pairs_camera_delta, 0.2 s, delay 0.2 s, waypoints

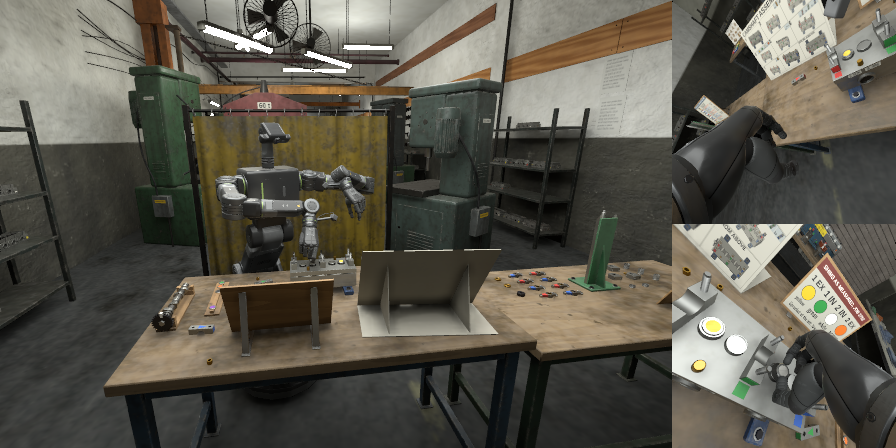R -98 152 1292, -10 96 25, 14 26 -96, 10, tips 17 29 107, 18 63 109, 6 45 64, -10 42 57, -22 41 52. L 94 -34 1534, 15 93 34, -55 -21 81, 25, tips 15 -19 125, 15 -74 126, 7 -44 74, -10 -40 66, -22 -39 60. Base. Camera 590, -1 -97 -26

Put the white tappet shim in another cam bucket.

R: position x=+0 y=+6 z=+1 rotation rx=+0.0 ry=-0.5 rz=-0.2 grip=-10 thumb thumb_x=-1 thumb_y=+2 thumb_z=-2 index index_x=+1 index_y=-6 index_z=-2 middle middle_x=+0 middle_y=+0 middle_z=+0 ring ring_x=+0 ring_y=-1 ring_z=+0 little little_x=+1 little_y=-1 little_z=+1 | L: position x=+1 y=+0 z=+0 rotation rx=-0.1 ry=+0.7 rz=+0.0 grip=-1 thumb thumb_x=+0 thumb_y=+0 thumb_z=+0 middle middle_x=+0 middle_y=+0 middle_z=+0 ring ring_x=+0 ring_y=+0 ring_z=+0 little little_x=+0 little_y=+0 little_z=+0 | base forward=-1 left=+1 turn_left=+0.0
